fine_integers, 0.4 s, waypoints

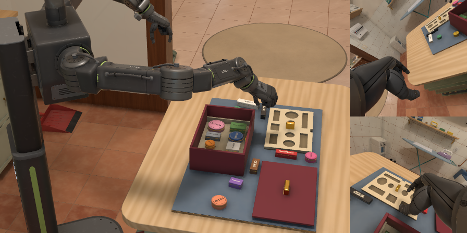R 677 -264 143, 21 28 -94, 85 -52 3, 24, tips 12 14 104, 13 63 105, 5 36 62, -9 34 55, -18 33 50. L 464 198 212, 0 0 -100, -98 22 0, 32, tips 13 -8 104, 12 -70 106, 5 -37 62, -9 -34 55, -18 -33 50. Base. Camera -162 -1744 1180, 28 79 -54, 94 -34 -2
67661,-26449,14335,-25759,-14574,-4863,2372,1235,1359,10420,1272,6343,10523,485,3638,6191,-852,3413,5516,-1761,3283,4974,46381,19806,21165,-19627,24517,-19,3241,1267,-845,10448,1205,-7020,10583,531,-3673,6202,-866,-3422,5536,-1763,-3315,4971,0,0,0

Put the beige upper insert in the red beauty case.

77212,-27377,12761,-24408,-14225,-8883,2444,1279,1399,10424,1270,6527,10524,457,3641,6216,-865,3370,5503,-1806,3284,5047,46354,19821,21181,-19633,24524,-8,3229,1249,-786,10448,1204,-7009,10583,533,-3677,6179,-878,-3404,5450,-1734,-3316,4986,-9,-11,-1
